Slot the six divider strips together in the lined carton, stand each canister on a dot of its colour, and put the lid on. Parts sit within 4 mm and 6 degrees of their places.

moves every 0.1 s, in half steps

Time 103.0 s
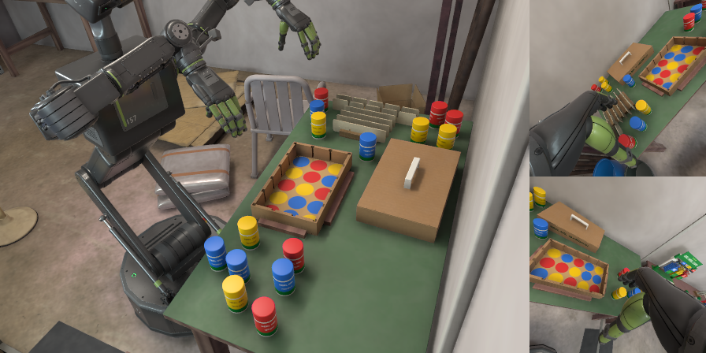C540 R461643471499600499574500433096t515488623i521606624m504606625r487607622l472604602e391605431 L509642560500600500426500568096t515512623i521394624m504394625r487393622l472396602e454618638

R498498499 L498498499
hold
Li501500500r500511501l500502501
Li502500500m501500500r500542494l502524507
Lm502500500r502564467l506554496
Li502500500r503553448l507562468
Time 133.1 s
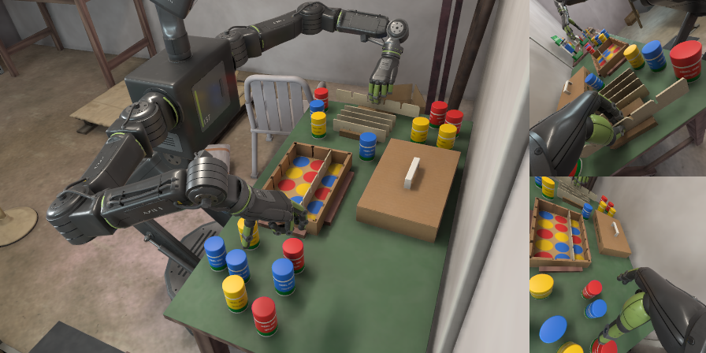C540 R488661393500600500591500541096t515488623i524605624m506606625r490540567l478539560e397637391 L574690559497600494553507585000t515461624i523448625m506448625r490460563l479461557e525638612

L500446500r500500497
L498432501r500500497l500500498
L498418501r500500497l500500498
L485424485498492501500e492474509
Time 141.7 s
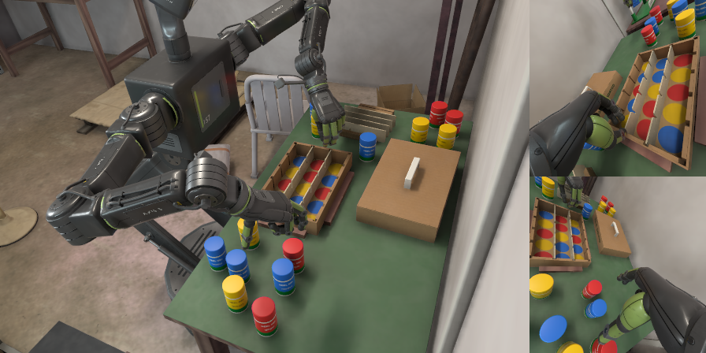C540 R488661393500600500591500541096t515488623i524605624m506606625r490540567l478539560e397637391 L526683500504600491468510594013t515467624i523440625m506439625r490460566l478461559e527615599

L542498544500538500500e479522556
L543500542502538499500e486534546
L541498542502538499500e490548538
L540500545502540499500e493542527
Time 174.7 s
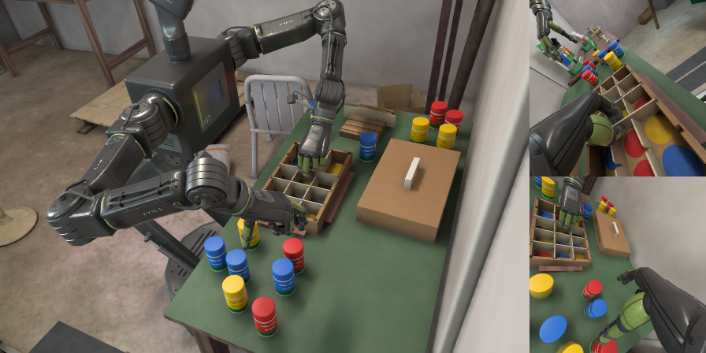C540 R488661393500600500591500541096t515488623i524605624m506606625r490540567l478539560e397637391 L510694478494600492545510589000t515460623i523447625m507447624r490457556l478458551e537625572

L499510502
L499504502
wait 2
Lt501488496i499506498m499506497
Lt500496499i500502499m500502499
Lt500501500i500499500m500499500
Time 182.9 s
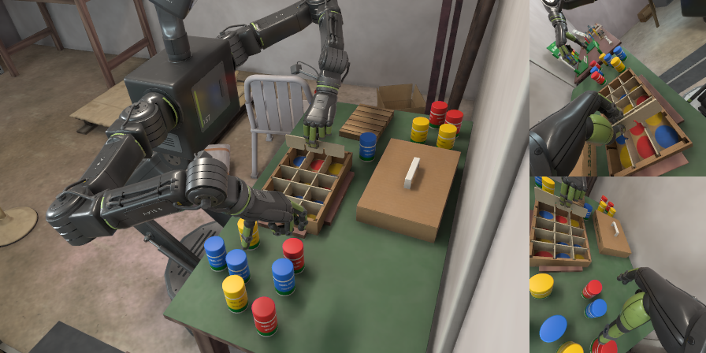C540 R488661393500600500591500541096t515488623i524605624m506606625r490540567l478539560e397637391 L516678490497600494544506590000t515459624i524447625m506446625r490457556l478458551e534620587

L501506502
L501502504
hold
L499498502
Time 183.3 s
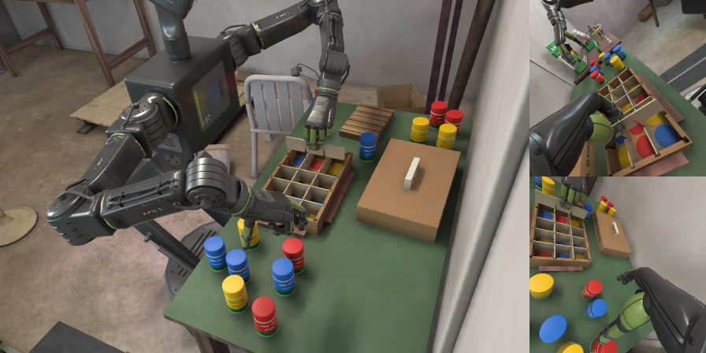C540 R488661393500600500591500541096t515488623i524605624m506606625r490540567l478539560e397637391 L516680490497600494544507590000t515459624i524447625m506446625r490457556l478458551e534620587

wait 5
L501498504
hold
hold
hold
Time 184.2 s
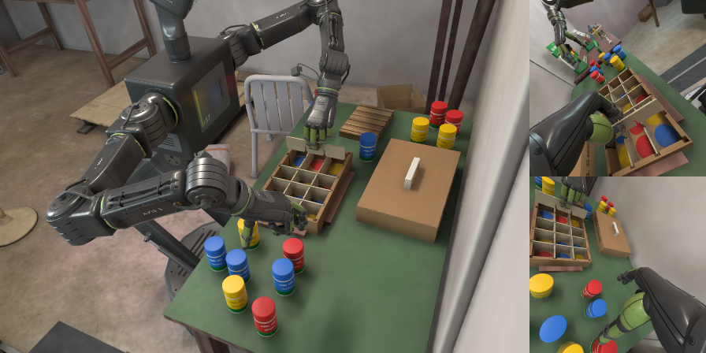C540 R488661393500600500591500541096t515488623i524605624m506606625r490540567l478539560e397637391 L516680490497600494544507590000t515459624i524447625m506446625r490457556l478458551e534621587

L499500504496500501500
L500502506494498502500i497511495m500509495e497502511
L500508506494498502500
L500512506495498504500
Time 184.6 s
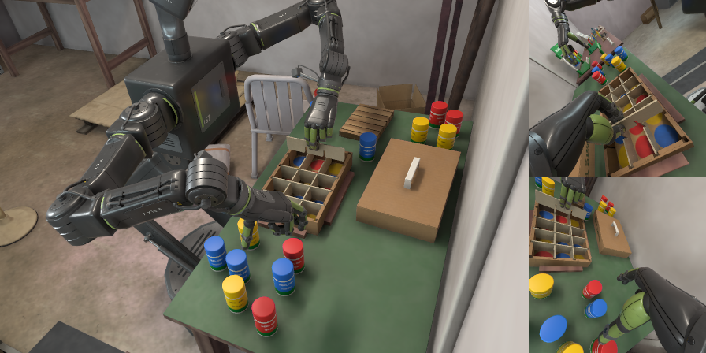C540 R488661393500600500591500541096t515488623i524605624m506606625r490540567l478539560e397637391 L516681490496599491543510590000t515460624i524447625m507446625r490457556l478458551e533621589

L499516504
L499518502
L499518502
L499518502
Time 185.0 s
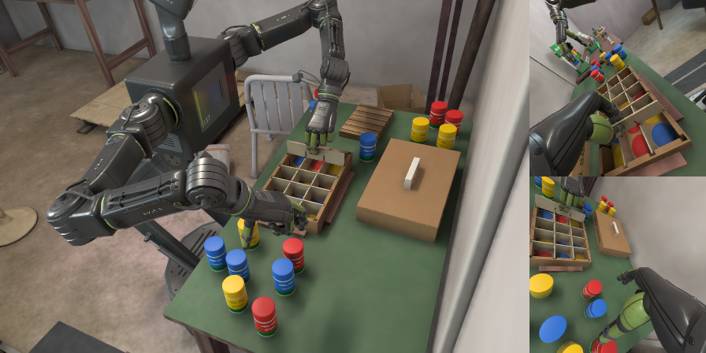C540 R488661393500600500591500541096t515488623i524605624m506606625r490540567l478539560e397637391 L516685490495599490542511590000t515460624i524447625m507446625r490457556l478458551e534624589

L499526502
L499534502
L499536504
L499536504e504508491
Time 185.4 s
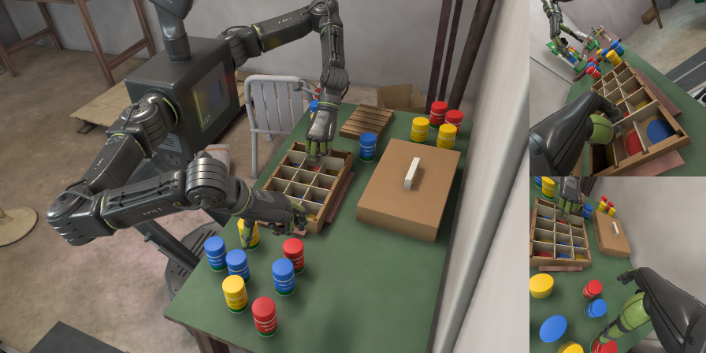C540 R488661393500600500591500541096t515488623i524605624m506606625r490540567l478539560e397637391 L516692490495599490542512590000t515459624i524447625m507447625r490457556l478458551e535628589

L501528502e503502495
L501520502e503510495
L499512502
L499506504
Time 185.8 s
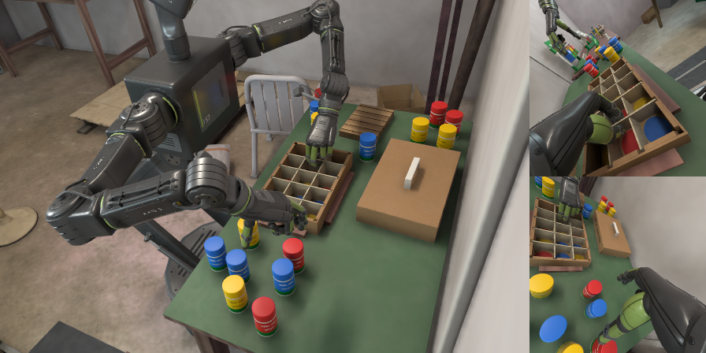C540 R488661393500600500591500541096t515488623i524605624m506606625r490540567l478539560e397637391 L516696490495599490542512590000t515459624i524447625m507447625r490457556l478458551e535629588

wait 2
Lt501491497i499505498m499504498
Lt500499500i500500501m500501500
Lt500502500i500498500m500498500
Lt500504500i500496500m500496500
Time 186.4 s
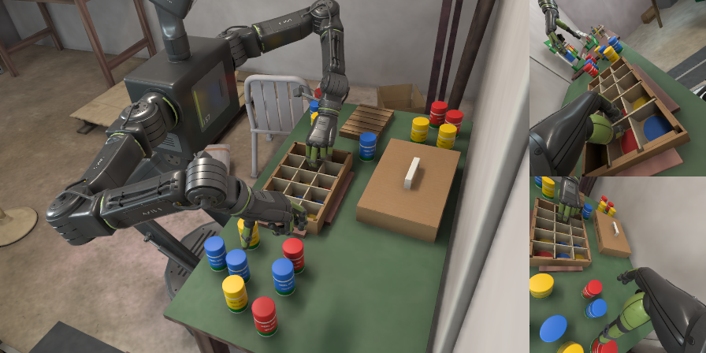C540 R488661393500600500591500541096t515488623i524605624m506606625r490540567l478539560e397637391 L516696490495599490542512590000t515461625i524446626m507445625r490457556l478458551e535629588

Lt500511500i500489500m500490500r500501502l500501501
Lt500519500i501482500m500481500r500503503l501502505
Lt500515500i499485499m500485500r500502506l500501504
Li499491499m499492500r500501504l501502504
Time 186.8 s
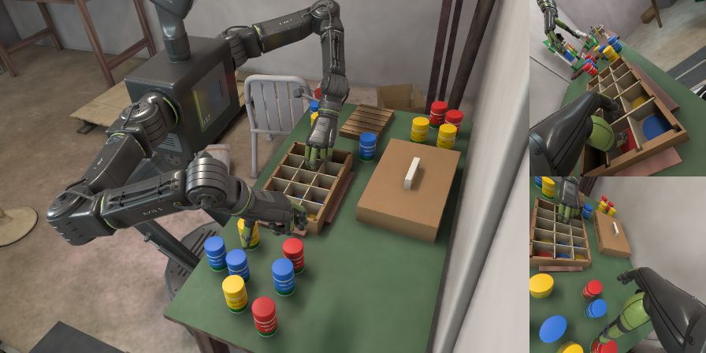C540 R488661393500600500591500541096t515488623i524605624m506606625r490540567l478539560e397637391 L516697491494599490542511590032t515476625i525430626m507429625r490460559l478460554e535629588

Li499498500r500500503l500501505
Lr500500502
L499492502r500500502
L499482502r500500502
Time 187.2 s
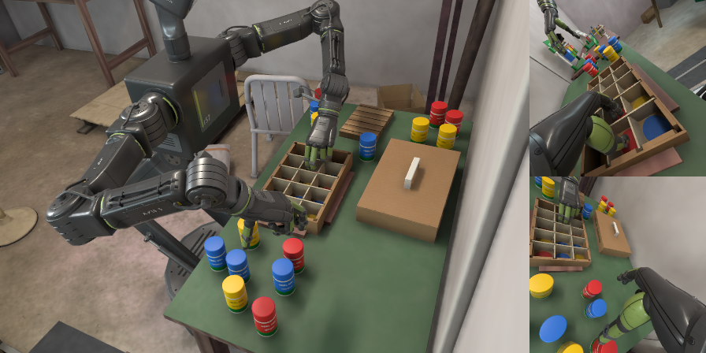C540 R488661393500600500591500541096t515488623i524605624m506606625r490540567l478539560e397637391 L516697490494599490542511590036t515479624i524428625m506428625r490460562l478461559e535629588

L502466501500498500500r500500502
L507452502500494500500r500500502
L520446505500488500500r500500502
L540448509500478500500
